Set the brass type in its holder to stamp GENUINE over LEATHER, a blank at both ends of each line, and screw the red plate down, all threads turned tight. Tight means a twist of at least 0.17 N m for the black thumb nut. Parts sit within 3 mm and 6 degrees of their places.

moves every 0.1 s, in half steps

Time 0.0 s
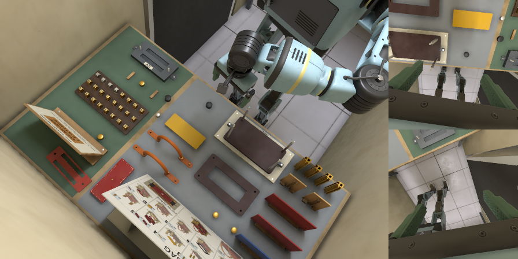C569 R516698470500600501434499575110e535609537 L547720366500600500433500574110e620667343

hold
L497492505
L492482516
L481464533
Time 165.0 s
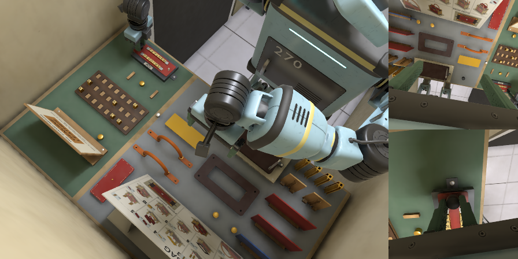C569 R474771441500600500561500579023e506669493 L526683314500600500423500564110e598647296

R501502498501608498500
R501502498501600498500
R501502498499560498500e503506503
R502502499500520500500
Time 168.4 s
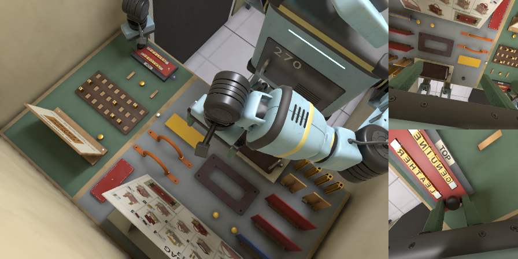C569 R473772442500600500418500443033e505667491 L526683314500600500423500564110e598648295

R498500499499394502500
R501500498501394502500
R501500498501392502500
R501500498499392502500e500502500
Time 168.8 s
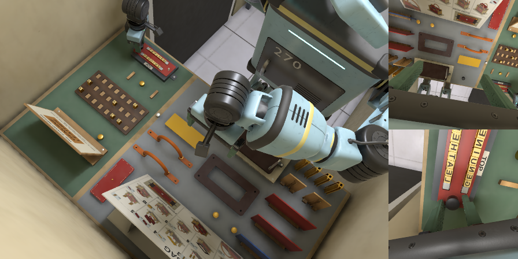C569 R473772441500600500485500401033e504666491 L526683314500600500423500564110e598648295

R501500498499394502500
R500500500500424500500
R500502500500466500500
R500500500500492500500
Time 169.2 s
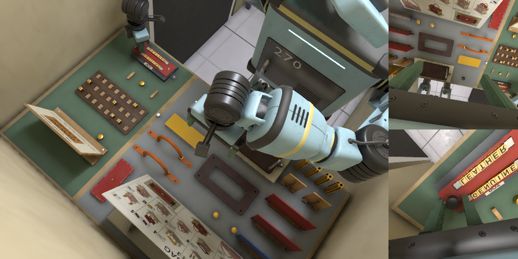C569 R473772441500600500539500408033e504667491 L526683314500600500423500564110e598648295

R500500500500498500466
R500500500
hold
hold
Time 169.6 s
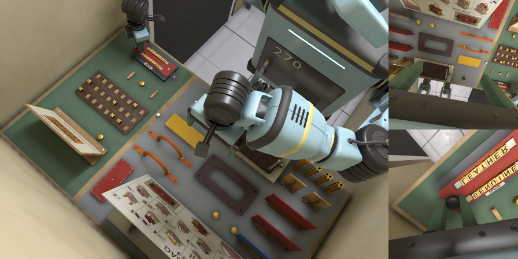C569 R473772441500600500540500408024e504667491 L526683314500600500423500564110e598648295

R501500498500502500500
R501500498500530500500
R500500500501572498500
R502500501499598498500e503506503
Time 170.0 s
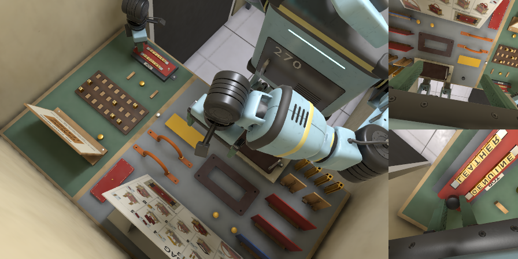C569 R473772441500600500515500401024e504666491 L526683314500600500423500564110e598648295

R502500501499606498500
R502500501499608498500
R502500499499608498500
R502500499499606498500
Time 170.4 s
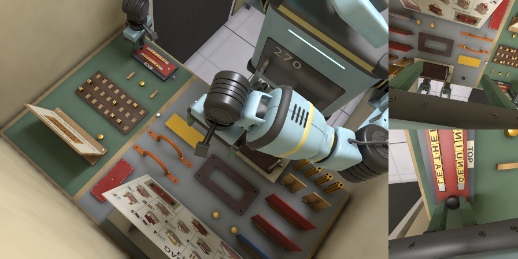C569 R473772442500600500438500421024e504667491 L526683314500600500423500564110e598648295

R502500499499606498500e503506503
R502500499499608498500
R502500499499606498500
R502500499499606498500
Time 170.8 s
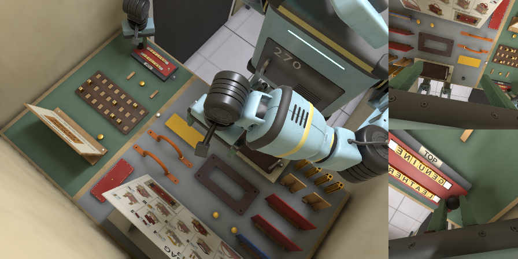C569 R473772442499600500400500491024e505667492 L526683314500600500423500564110e598648295

R501500498499606498500
R501500498499606498500e500506500
R501500498499606498500
R501500498497608497500
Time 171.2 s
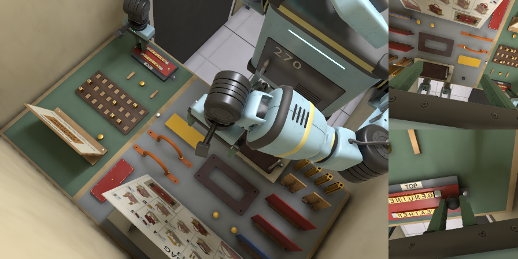C569 R474772442499600501425499566024e505668492 L526683314500600500423500564110e598648295

R501500498497606497500
R501500498499608498500e505506505
R501500498499608498500
R501500498499606498500
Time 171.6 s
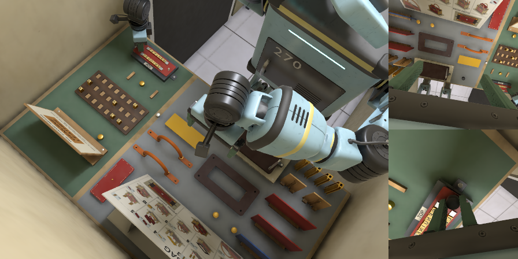C569 R474772441500600501497499600024e505669492 L526683314500600500423500564110e598648295

R501500498499606498500
R499500498497606497500
R499500498498608499500
R499500498498606499500e503506503
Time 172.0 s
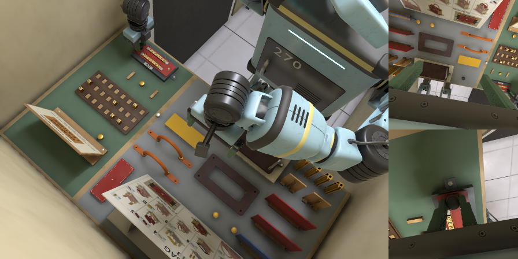C569 R474772441500600500571500571024e505669492 L526683314500600500423500564110e598648295

R499500498498606499500
R500500500498578499500
R500500500498534499500
R500500500500508500500
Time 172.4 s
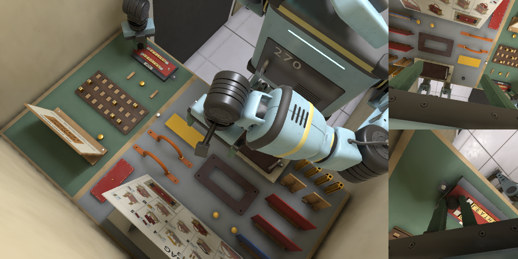C569 R473772441500600500597500523024e506669492 L526683314500600500423500564110e598648295

hold
R500500500500500500510
R500500500500500500509
hold
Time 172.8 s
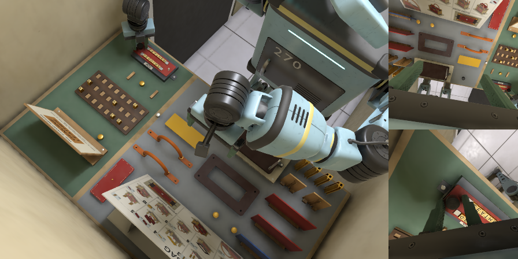C569 R473772441500600500597500523033e505669492 L526683314500600500423500564110e598648295

R500500500500472500500
R502500501500428500500
R502500501499400502500
R502500501499394502500e503504503
